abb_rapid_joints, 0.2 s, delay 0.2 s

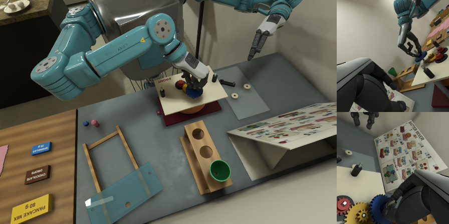R joints 105 29 -81 114 69 -77 56, 481 -19 181, -1 0 -100, 85 53 0, 1, tips 15 36 124, 16 59 125, 7 44 64. L joints 49 60 -20 108 112 -61 -36, 496 222 203, 21 -45 -87, -37 78 -50, 16, tips 15 -25 124, 15 -69 126, 7 -43 74. Torso joints 262. Base. Camera 741 -244 603, -46 20 -87, 52 85 -8
T_ROB_R: MoveAbsJ [105.1,28.5,-81.4,113.8,69.2,-76.6,56.2], vmax, fine, tool0;
T_ROB_R: g_MoveTo 1.1;
T_ROB_R: Set_thumb [15.1,35.7,123.7];
T_ROB_R: Set_index [16.0,59.4,124.8];
T_ROB_R: Set_middle [6.9,44.2,63.5];
T_ROB_L: MoveAbsJ [49.0,60.4,-20.2,108.3,111.5,-61.4,-35.8], vmax, fine, tool0;
T_ROB_L: g_MoveTo 15.8;
T_ROB_L: Set_thumb [15.1,-25.3,124.2];
T_ROB_L: Set_index [15.4,-68.8,125.9];
T_ROB_L: Set_middle [6.6,-43.4,74.1];
Set_torso [262.2];
Set_base [0.0,0.0,0.0];

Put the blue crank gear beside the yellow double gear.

T_ROB_R: MoveAbsJ [105.3,29.3,-82.1,114.7,68.3,-76.0,57.4], vmax, fine, tool0;
T_ROB_R: g_MoveTo 0.0;
T_ROB_R: Set_thumb [16.2,47.2,119.8];
T_ROB_R: Set_index [17.7,48.4,120.9];
T_ROB_R: Set_middle [6.8,44.2,63.4];
T_ROB_L: Set_thumb [15.3,-25.9,124.2];
T_ROB_L: Set_index [15.4,-68.6,125.8];
T_ROB_L: Set_middle [6.5,-43.5,73.7];
Set_base [-0.2,0.1,0.0];
